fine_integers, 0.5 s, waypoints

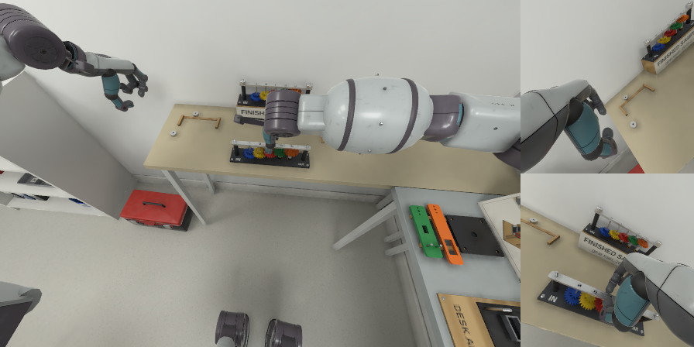R 643 44 72, -4 8 -100, 100 -5 -5, 2, tips 24 41 134, 27 71 136, 9 55 79. L 662 477 184, 1 2 -100, -99 16 -1, 19, tips 24 -31 133, 25 -86 135, 9 -54 93. Base. Camera 204 10 577, 53 8 -84, 15 -99 0
64311,4444,7193,-22148,-21019,-402,200,2415,4084,13403,2738,7105,13637,857,5543,7852,66186,47664,18423,-20280,23729,99,1866,2414,-3088,13313,2539,-8553,13472,888,-5436,9271,0,0,0

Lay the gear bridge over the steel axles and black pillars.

64523,3312,8858,-22155,-20999,-383,950,2408,3467,13337,2618,7807,13594,855,5494,8147,74266,43485,10933,-10799,28855,55,1899,2427,-3127,13340,2541,-8576,13469,889,-5442,9198,23,-12,2
